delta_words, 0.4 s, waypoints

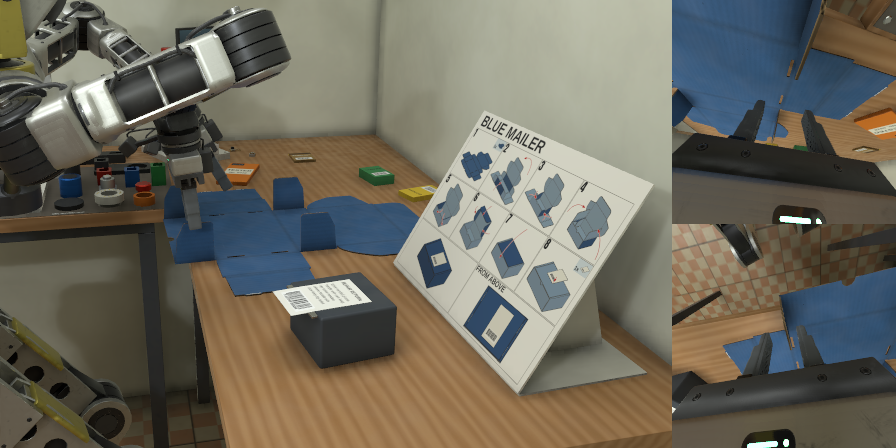R -231 443 1204, 10 99 3, -30 0 95, 35. L -215 450 1445, 46 88 14, -29 0 96, 53. Base. Camera 527, 1 35 94, 100 -2 0

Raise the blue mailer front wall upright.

R left 6 down 19 away 2 tipaway 2 cw 1 tipright 4 close 3 L right 1 down 5 away 3 tipaway 3 cw 1 tipright 9
